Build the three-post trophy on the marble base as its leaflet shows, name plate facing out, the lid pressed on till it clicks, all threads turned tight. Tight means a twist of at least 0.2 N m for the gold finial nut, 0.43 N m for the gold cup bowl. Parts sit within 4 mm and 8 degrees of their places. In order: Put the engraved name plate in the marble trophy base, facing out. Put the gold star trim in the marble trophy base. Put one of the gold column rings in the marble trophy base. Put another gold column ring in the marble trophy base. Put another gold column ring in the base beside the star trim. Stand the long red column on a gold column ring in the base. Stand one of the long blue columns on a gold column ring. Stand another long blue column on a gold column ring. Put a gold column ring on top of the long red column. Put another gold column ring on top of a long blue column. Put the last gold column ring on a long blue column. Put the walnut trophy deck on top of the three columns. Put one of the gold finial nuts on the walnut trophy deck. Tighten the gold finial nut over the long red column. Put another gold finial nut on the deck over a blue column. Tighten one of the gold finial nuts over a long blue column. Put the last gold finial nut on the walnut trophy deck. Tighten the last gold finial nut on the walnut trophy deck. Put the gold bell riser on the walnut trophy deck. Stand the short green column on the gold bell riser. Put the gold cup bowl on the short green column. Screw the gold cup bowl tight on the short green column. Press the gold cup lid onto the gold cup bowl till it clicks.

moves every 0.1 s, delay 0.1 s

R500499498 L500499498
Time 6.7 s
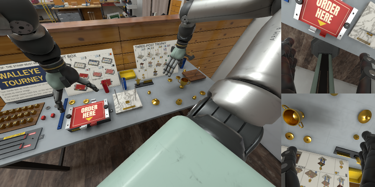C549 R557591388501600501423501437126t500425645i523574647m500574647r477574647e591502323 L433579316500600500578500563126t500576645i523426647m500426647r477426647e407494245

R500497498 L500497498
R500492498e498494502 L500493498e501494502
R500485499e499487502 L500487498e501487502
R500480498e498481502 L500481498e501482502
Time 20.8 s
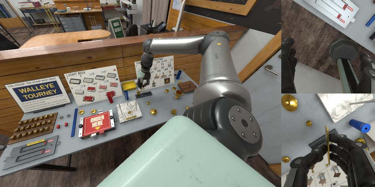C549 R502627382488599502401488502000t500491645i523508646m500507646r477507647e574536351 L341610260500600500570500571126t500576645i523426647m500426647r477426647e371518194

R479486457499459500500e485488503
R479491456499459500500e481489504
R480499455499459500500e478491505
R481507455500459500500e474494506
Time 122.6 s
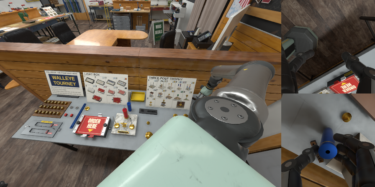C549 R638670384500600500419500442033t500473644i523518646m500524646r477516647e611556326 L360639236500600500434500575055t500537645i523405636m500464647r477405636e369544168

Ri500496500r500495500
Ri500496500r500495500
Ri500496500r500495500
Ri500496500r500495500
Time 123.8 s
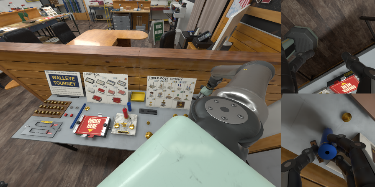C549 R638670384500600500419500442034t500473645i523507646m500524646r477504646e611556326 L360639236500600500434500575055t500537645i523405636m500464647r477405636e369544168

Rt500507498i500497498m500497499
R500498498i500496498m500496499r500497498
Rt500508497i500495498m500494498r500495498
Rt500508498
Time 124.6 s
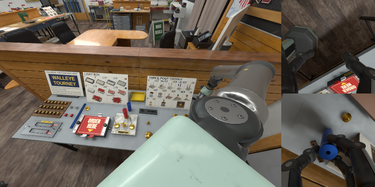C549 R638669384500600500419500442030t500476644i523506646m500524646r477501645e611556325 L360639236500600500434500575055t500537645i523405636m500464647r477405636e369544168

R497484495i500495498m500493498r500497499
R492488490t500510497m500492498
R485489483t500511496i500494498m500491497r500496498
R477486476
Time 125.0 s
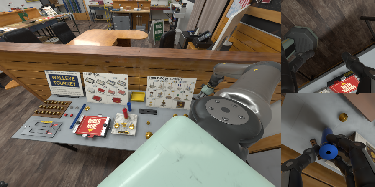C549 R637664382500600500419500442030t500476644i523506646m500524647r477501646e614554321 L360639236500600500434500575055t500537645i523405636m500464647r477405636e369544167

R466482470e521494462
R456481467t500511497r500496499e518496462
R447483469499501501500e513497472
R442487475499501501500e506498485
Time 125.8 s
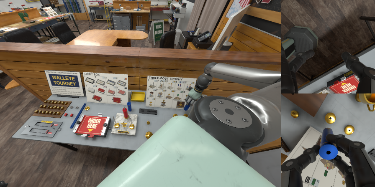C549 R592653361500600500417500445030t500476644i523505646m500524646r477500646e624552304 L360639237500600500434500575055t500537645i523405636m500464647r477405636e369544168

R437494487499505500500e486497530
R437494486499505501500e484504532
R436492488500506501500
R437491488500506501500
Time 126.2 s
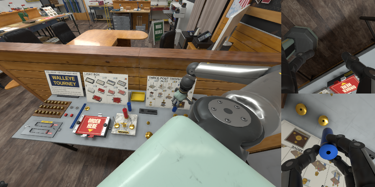C549 R568650357501600500413501450030t500476644i523505646m500524646r477500646e619552314 L360639236500600500434500575055t500537645i523405636m500464647r477405636e369544168

R437490488499506501500
R438488488499507500500
R440484489500507500500
R441480490500506500500
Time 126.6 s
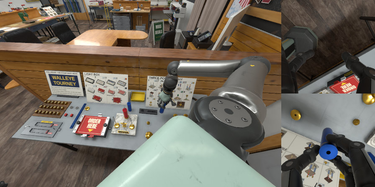C549 R540646352500600500409500459030t500476644i523505646m500524646r477500646e605554332 L360639236500600500434500575055t500537645i523405636m500464647r477405636e370544168

R442477489499506500500m500490497r500498499e449492538 Le500500500
R442475488500506501500e444481535 Le500500502
R442473489500506500500e440471530
R442475487499505500500e435462523
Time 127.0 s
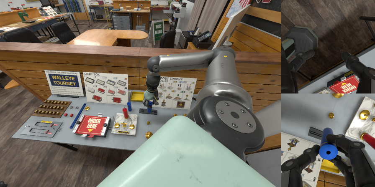C549 R514636348500600500406500467030t500476644i523505646m500523646r477500646e584550349 L360639236500600500434500575055t500537645i523405636m500464647r477405636e370544167

R441476487500504500500e435455516
R442477486e433451506
R442480485500501501500e436458499
R441481485e437473495
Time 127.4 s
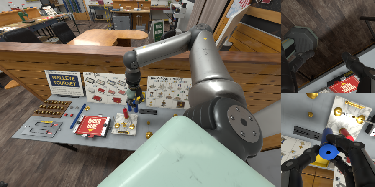C549 R485625342501600500404501473030t500476644i523505646m500523646r477501646e548527355 L360639236500600500434500575055t500537645i523405636m500464647r477405636e370544167

R443483486e441485493
R443485486
R450487488
R463491491
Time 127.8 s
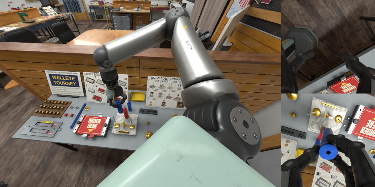C549 R462619337500600500404500473030t500476644i523505646m500523646r477501646e529522353 L360639236500600500434500575055t500537645i523405636m500464647r477405636e370544167

R479494494
R493497498
R501498500
hold
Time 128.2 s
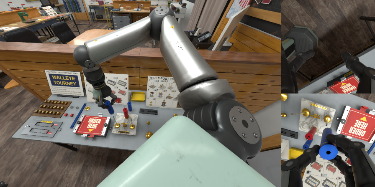C549 R451616334500600500404500473030t500476644i523505646m500523646r477501646e519522350 L361639236500600500434500575055t500537645i523405636m500464647r477405636e371544167

hold
hold
hold
R503500501
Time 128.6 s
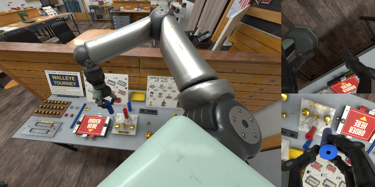C549 R451616334500600500404500473030t500476644i523505646m500523646r477501646e518522350 L360639236500600500434500575055t500537645i523405636m500464647r477405636e370544167

hold
hold
hold
Ri500496499
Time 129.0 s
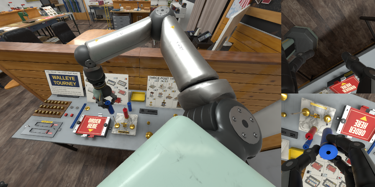C549 R451616335500600500404500473030t500476644i523505646m500523646r477501646e519522350 L360639236500600500434500575055t500537645i523405636m500464647r477405636e371544167

R502500498
R504503492
R507506486500500501500
R507509488
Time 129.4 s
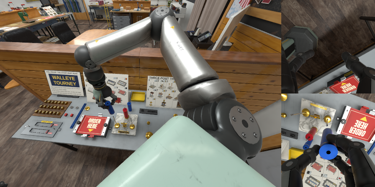C549 R452617333500600500404500473030t500476644i523505646m500524646r477500646e519522350 L360639236500600500434500575055t500537645i523405636m500464647r477405636e371544167

R505509493500500501500
R503505497e499501500
hold
hold
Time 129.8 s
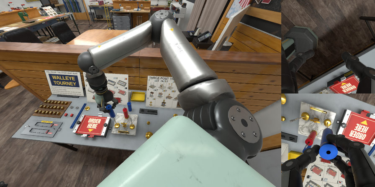C549 R453621330499600500404499473030t500476644i523505646m500524646r477500646e519524351 L360639236500600500434500575055t500537645i523405636m500464647r477405636e370544167

hold
hold
R502499500
hold
R502499500
hold
R502499500
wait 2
Ri500495498r500499500
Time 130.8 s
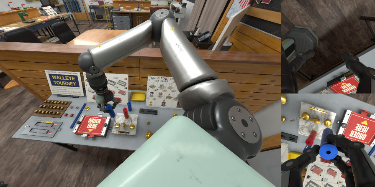C549 R453621330499600500404499473030t500476644i523505646m500524646r477500646e519524351 L360639236500600500434500575055t500537645i523405636m500464647r477405636e371544167

R502501499499500501500
R502503499
R502504500499500500500
R502504500
R502504500
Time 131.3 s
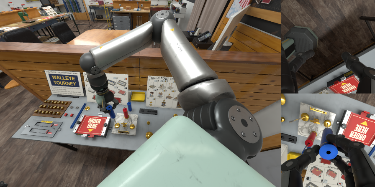C549 R453622330498600499404498473030t500476644i523505646m500524646r477501646e520525351 L360639236500600500434500575055t500537645i523405636m500464647r477405636e370544167

R502504500
R502504500
R502504500
R502504500
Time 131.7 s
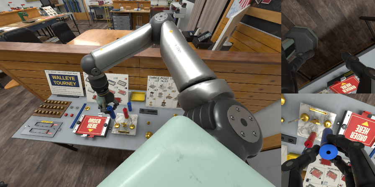C549 R453624330498600498404498473030t500476644i523505646m500524646r477501646e520526352 L360639236500600500434500575055t500537645i523405636m500464647r477405636e371544167

R502504499
R501504499
hold
R502500500
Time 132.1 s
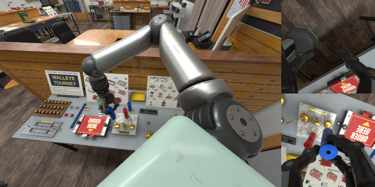C549 R453626330498600499404498473030t500476644i523505646m500524646r477501646e519527352 L360639236500600500434500575055t500537645i523405636m500464647r477405636e371544167

hold
hold
R502510500
R501522500
R501529500
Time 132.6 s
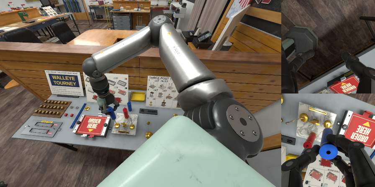C549 R453628330498600499404498473030t500476644i523505646m500524646r477501646e519529352 L360639236500600500434500575055t500537645i523405636m500464647r477405636e370544167

R501532501e491517501
R502532500
R502532499
R502533500
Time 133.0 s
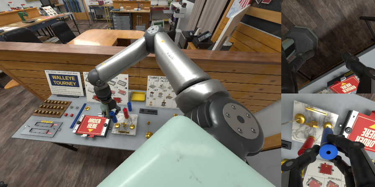C549 R453642330499600498404498473030t500476644i523505646m500524646r477501646e515536353 L360639236500600500434500575055t500537645i523405636m500464647r477405636e371544167

R502532500
R502528500
R501522500e494513499
R501512500e496507499
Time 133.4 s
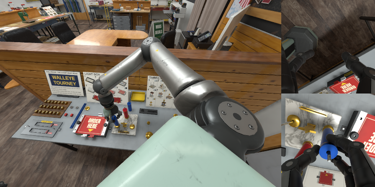C549 R453656330499600498404498473030t500476644i523505646m500524646r477501646e512546353 L360639236500600500434500575055t500537645i523405636m500464647r477405636e371544167

R502503500e499501500
hold
hold
Rt500508498i500497499m500492498
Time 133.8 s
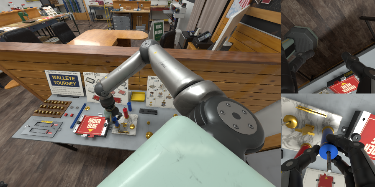C549 R453660330498600499404498473030t500476644i523505646m500524646r477501646e511547353 L360639236500600500434500575055t500537645i523405636m500464647r477405636e370544168

Rt500503499i500499499m500497499r500500499
Rt500499500i500501500m500501500r500501500
hold
Rt500499500i500501500m500501500r500501500
Rt500499500i500502500m500501500r500502500
Rt500497500i500504500m500503500r500505500
Rt500492500i500511500m500506500r500512501
Rt500490500i500517500m500509500r500517500
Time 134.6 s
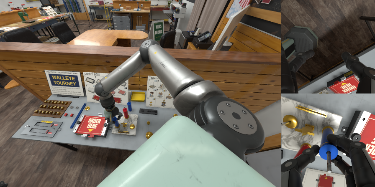C549 R453660330498600498404498473036t500473645i523508646m500527647r477503645e512547353 L360639236500600500434500575055t500537645i523405636m500464647r477405636e371544167

Rt500488500i500527499m500511500r500524500
Rt500488500i500525500m500512500r500525500
Rt500488500m500511500r500523501
Rt500492500i500507501m500507500r500514501
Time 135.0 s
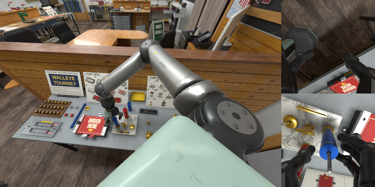C549 R453660330498600498404498473061t500461645i523534646m500539647r477528646e512547353 L360639236500600500434500575055t500537645i523405636m500464647r477405636e371544167

Rt500497500m500502500
Rm500499500r500502500
Rt500502500m500498500
Rm500497500
Rt500503500m500497500
R501497500t500503500m500497500
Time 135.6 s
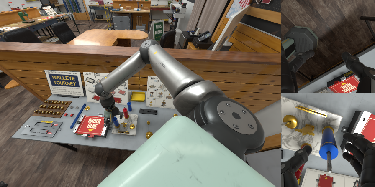C549 R453660330498600498404498473067t500457645i523538647m500541647r477538647e512547353 L360639236500600500434500575055t500537645i523405636m500464647r477405636e371544167

R501488500t500503500m500497500
R501478500
R500476503
R500478507
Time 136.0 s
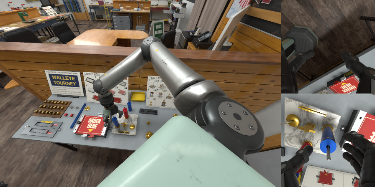C549 R453652331498600499404498473061t500460645i523538647m500538647r477538647e513543353 L360639236500600500434500575055t500537645i523405636m500464647r477405636e371544167

R500475518
R503471532
R512472542500499500500e521481503
R522477546e527483504
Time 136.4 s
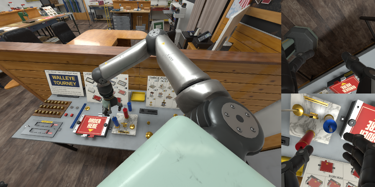C549 R455641343498600499404498473061t500460645i523538647m500538647r477538647e521535355 L360639236500600500434500575055t500537645i523405636m500464647r477405636e371544167

R529487546501499500500e530491505
R532498543501498499500e527498505
R532511537501497499500e520505504
R528522529
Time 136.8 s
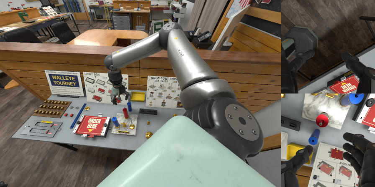C549 R467640362499600499405499470061t500460645i523538647m500538647r477538647e533534356 L360639236500600500434500575055t500537645i523405636m500464647r477405636e370544167

R522533521501498500500
R516539514501498500500e505530505
R510536506e498529503
R505527502501499500500e494519501
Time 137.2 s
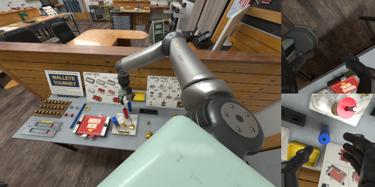C549 R474654368500600499405500468061t500460645i523538647m500538647r477538647e536542358 L360639236500600500434500575055t500537645i523405636m500464647r477405636e370544167

R502514500e494510500
Re497503500
hold
hold
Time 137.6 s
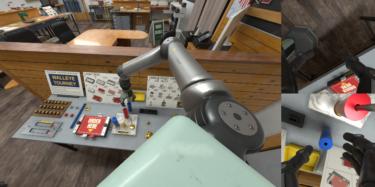C549 R475659369500600500406500467061t500460645i523538647m500538647r477538647e536547359 L360639236500600500434500575055t500537645i523405636m500464647r477405636e370544167

R503510503t500502500i500498500m500498500r500498500
R504519505t500505500i500495500m500495500r500495500
R504522503m500495500
R502519501500500500500t500505500i500495500m500495500r500495500
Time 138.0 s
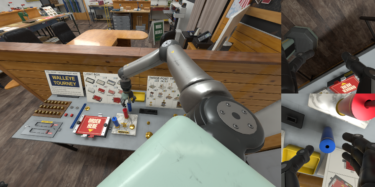C549 R475665370500600500406500467056t500462645i523536647m500536647r477536647e535549359 L360639236500600500434500575055t500537645i523405636m500464647r477405636e370544167

R501512499t500505500i500495500m500495500r500495500
R501503499t500505500i500495500m500495500r500495500
Rt500505500i500495500m500495500r500495500
Rt500505500i500495500m500495500r500495500
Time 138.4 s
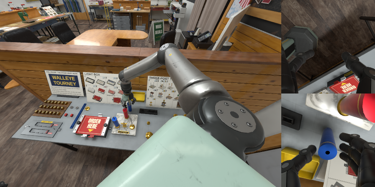C549 R476669370500600500406500467044t500468645i523529647m500530647r477530647e534553358 L360639236500600500434500575055t500537645i523405636m500464647r477405636e370544167

Rt500505500i500495500m500494500r500495500
Rt500505500i500495500m500494500r500495500
Rt500505500i500495500m500494500r500495500
Rt500505500i500495500m500494500r500495500
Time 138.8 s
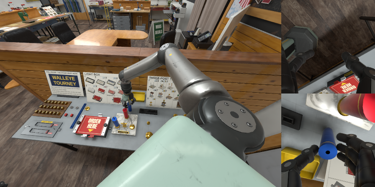C549 R475669370500600500406500467034t500472645i523524647m500524647r477525647e534553358 L360639236500600500434500575055t500537645i523405636m500464647r477405636e370544167

Rt500502500i500495500m500499500r500495500
Rt500499500i500495500r500495500
Rt500499500i500495500r500495500
Ri500495500r500495500
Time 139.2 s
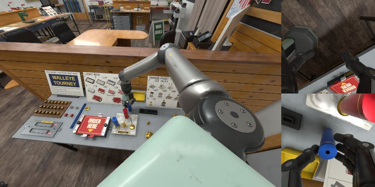C549 R475669370500600500406500467033t500473645i523518647m500523647r477518647e534553358 L360639236500600500434500575055t500537645i523405636m500464647r477405636e370544167

Ri500495500r500495500
Ri500495500r500495500
Ri500495500r500495500
Ri500494500r500495500
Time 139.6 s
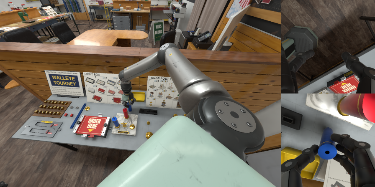C549 R475669370500600500406500467033t500473645i523513647m500523647r477513647e534553358 L360639236500600500434500575055t500537645i523405636m500464647r477405636e370544167

Ri500494500r500495500
Ri500494500r500495500
Ri500495500r500495500
Rt500503499i500498499m500497499r500499499
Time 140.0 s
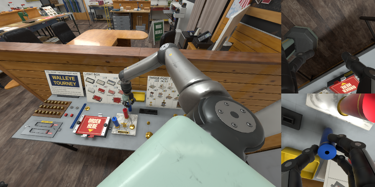C549 R475669370500600500406500467033t500473645i523508647m500523647r477508647e534553358 L360639236500600500434500575055t500537645i523405636m500464647r477405636e370544167

Rt500507498i500498498m500496499r500499499
Ri500498498m500496499
Rt500508498i500497498m500495499r500499499
Rt500508498i500496498m500494498r500498499
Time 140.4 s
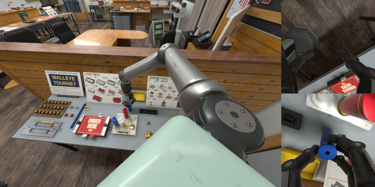C549 R476669370500600500406500467030t500474645i523507646m500522647r477506646e534553358 L360639236500600500434500575055t500537645i523405636m500464647r477405636e370544167

Rt500508498
Rt500508498i500496498m500493498r500498499
Ri500496499
hold
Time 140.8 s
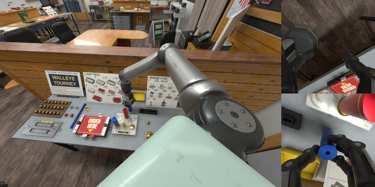C549 R475669370500600500406500467030t500475645i523506646m500523647r477505645e534553358 L360639236500600500434500575055t500537645i523405636m500464647r477405636e370544167

hold
R501484500
R502467499
R505451496500501500500t500509498m500492498
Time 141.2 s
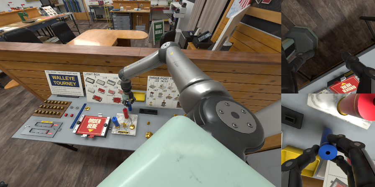C549 R476662370500600500406500467030t500475645i523506646m500523647r477505645e536549358 L360639236500600500434500575055t500537645i523405636m500464647r477405636e371544167

R509441491r500499500e518467498
R514439482t500510497i500495498m500491498e522466496
R518443472499501499500t500511496i500494497m500490497r500498499e526471495
R519451461e524475494
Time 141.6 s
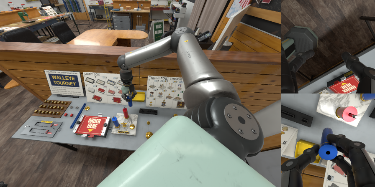C549 R481636363499600500405500468029t500476645i523506646m500523647r477505645e548535357 L360639236500600500434500575055t500537645i523405636m500464647r477405636e370544167

R516459452500501499500t500512496i500493497m500489497r500497499
R508465446500501499500i500494498r500498500
R500469444e492473493
R495477454499501499500e484473493
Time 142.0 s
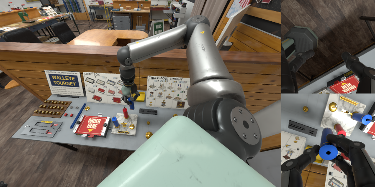C549 R484621340499600501405500469029t500476644i523506646m500523647r477503645e551524354 L360639236500600500434500575055t500537645i523405636m500464647r477405636e370544167

R494485469e484482495
R496492483e491493499
Re496499500
hold
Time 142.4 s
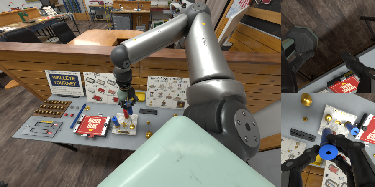C549 R482617332500600501405500470029t500476644i523506646m500523647r477503645e548520353 L360639236500600500434500575055t500537645i523405636m500464647r477405636e371544168

hold
R504503491499500502500
R506506483498500503500
R506508486499500502500m500488496r500501500
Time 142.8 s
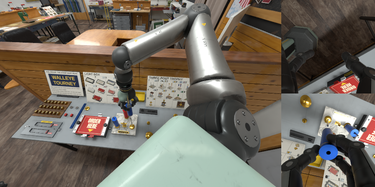C549 R483618329498600499405498470029t500476644i523506646m500523647r477503645e549521353 L360639236500600500434500575055t500537645i523405636m500464647r477405636e370544167

R504509492
R502506497
R501502499
hold
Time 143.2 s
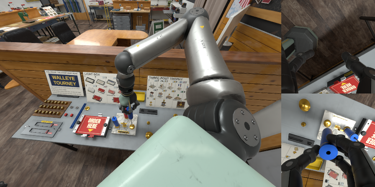C549 R484621327498600499405497470029t500476644i523506646m500523647r477504645e548523354 L360639236500600500434500575055t500537645i523405636m500464647r477405636e370544167

hold
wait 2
R501501500500499500500
R501503500
R501504500
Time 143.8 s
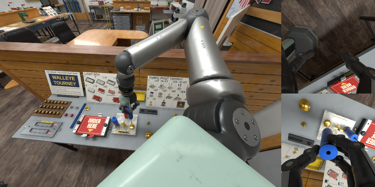C549 R483621327498600499405497469029t500476644i523506646m500523647r477504645e548523354 L360639236500600500434500575055t500537645i523405636m500464647r477405636e370544167

R501504500
R502504499
R502504499
R502504499
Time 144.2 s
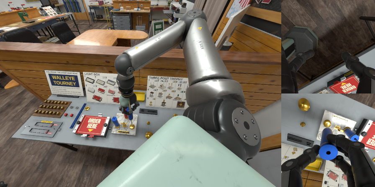C549 R483623327498600499405497469029t500476644i523506646m500523647r477504645e547524354 L360639236500600500434500575055t500537645i523405636m500464647r477405636e370544167

R501505500
R501505500
R501504500
R502503499
